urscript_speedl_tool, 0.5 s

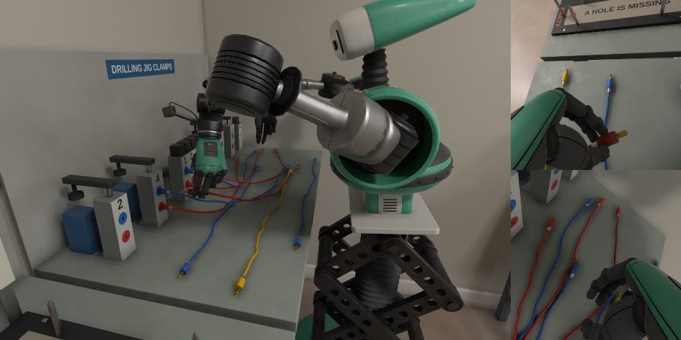R 16 304 1142, -12 96 -24, 25 26 93, 25, tips 15 27 124, 24 67 125, 6 66 125, -10 40 66, -22 39 60. L -150 317 696, -29 93 22, -30 -30 91, 9, tips 14 -32 125, 23 -56 126, 6 -55 125, -10 -43 56, -22 -42 51. Base. Camera 1310, 0 35 94, 100 0 0

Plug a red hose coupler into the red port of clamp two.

speedl(in_tool([0.000, 0.000, 0.000, 0.00, 0.00, 0.00]), a=5) # right
rq_move(189) # right
set_thumb([0.000, 0.000, 0.000]) # right
set_index([0.000, 0.000, 0.000]) # right
set_middle([0.000, 0.000, 0.000]) # right
set_ring([0.000, 0.000, 0.000]) # right
set_little([0.000, 0.000, 0.000]) # right
speedl(in_tool([0.089, -0.139, 0.041, -0.32, -0.05, 0.62]), a=5) # left
rq_move(254) # left
set_thumb([0.000, -0.008, -0.006]) # left
set_index([0.001, 0.002, -0.001]) # left
set_middle([0.000, 0.006, -0.002]) # left
set_ring([0.000, 0.000, 0.000]) # left
set_little([0.000, 0.000, 0.000]) # left
set_base([0.000, 0.000, 0.000])
